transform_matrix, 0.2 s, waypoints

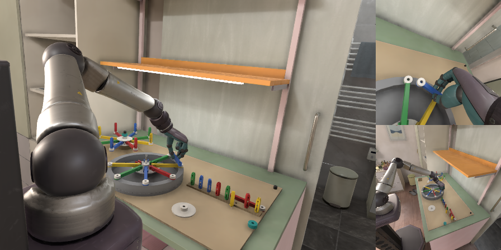R 642 135 91, 0 0 -100, 77 -64 -1, 6, tips 15 36 124, 23 57 125, 6 57 125, -10 43 56, -22 42 51. Base. Camera -179 -339 483, 86 45 -26, 48 -87 8
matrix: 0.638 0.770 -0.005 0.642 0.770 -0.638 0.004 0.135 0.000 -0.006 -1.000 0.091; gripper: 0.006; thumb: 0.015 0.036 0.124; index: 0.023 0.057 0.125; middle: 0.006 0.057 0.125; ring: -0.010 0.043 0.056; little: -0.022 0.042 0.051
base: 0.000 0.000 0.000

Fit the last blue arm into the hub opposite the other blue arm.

matrix: 0.733 0.680 -0.005 0.632 0.680 -0.733 0.003 0.217 -0.002 -0.006 -1.000 0.091; gripper: 0.000; thumb: 0.016 0.051 0.119; index: 0.022 0.050 0.123; middle: 0.006 0.048 0.122; little: -0.021 0.041 0.051
